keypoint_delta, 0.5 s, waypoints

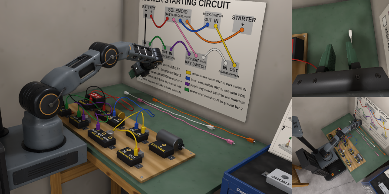R -44 447 1551, -55 64 54, 70 -1 72, 27. Base. Camera 1448, 2 35 94, 100 -4 0

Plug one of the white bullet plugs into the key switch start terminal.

R487614519514465557528465540
